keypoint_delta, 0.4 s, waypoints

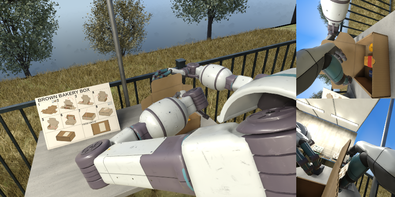R 42 497 1002, -66 56 -49, -57 -81 -16, 119, tips 21 -14 152, 30 129 154, 6 130 154. L 77 554 856, -61 70 36, -34 18 -92, 67, tips 21 -14 153, 30 -101 155, 6 -102 154. Base. Camera 722, -5 49 87, 99 10 0

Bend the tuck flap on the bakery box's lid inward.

R500500500t500500500i500500500m500500500 L513521500464428572510449538t500500500i500500500m500500500 B500500500
